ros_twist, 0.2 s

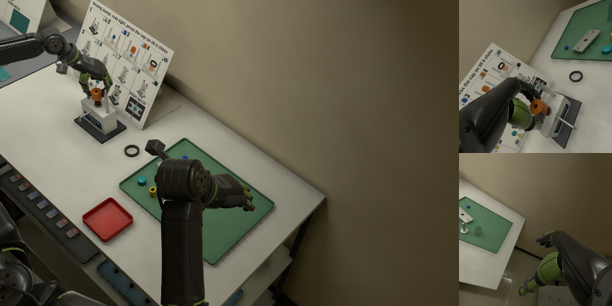R 418 -324 1227, 0 0 -100, 100 0 0, 96, tips 15 -12 123, 21 106 124, 4 106 125, -13 107 122, -28 104 102. L 548 404 953, 0 0 -100, -90 44 0, 28, tips 15 -24 124, 24 -68 125, 6 -67 125, -10 -41 58, -21 -40 53. Base. Camera 9 -709 2017, 50 46 -74, 75 -65 11

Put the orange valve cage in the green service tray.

right_twist: {linear: {x: 0.000, y: 0.000, z: 0.000}, angular: {x: 0.00, y: 0.00, z: 0.00}}
right_gripper: {position: 0.096}
right_thumb: {thumb_x: 0.000, thumb_y: 0.000, thumb_z: 0.000}
right_index: {index_x: 0.000, index_y: 0.000, index_z: 0.000}
right_middle: {middle_x: 0.000, middle_y: 0.000, middle_z: 0.000}
right_ring: {ring_x: 0.000, ring_y: 0.000, ring_z: 0.000}
right_little: {little_x: 0.000, little_y: 0.000, little_z: 0.000}
left_twist: {linear: {x: 0.000, y: -0.002, z: 0.130}, angular: {x: 0.00, y: 0.00, z: 0.00}}
left_gripper: {position: 0.013}
left_thumb: {thumb_x: 0.000, thumb_y: 0.000, thumb_z: 0.000}
left_index: {index_x: 0.000, index_y: 0.000, index_z: 0.000}
left_middle: {middle_x: 0.000, middle_y: 0.000, middle_z: 0.000}
left_ring: {ring_x: 0.001, ring_y: -0.004, ring_z: -0.005}
left_little: {little_x: 0.000, little_y: 0.000, little_z: 0.000}
cmd_vel: {linear: {x: 0.000, y: 0.000}, angular: {z: 0.00}}
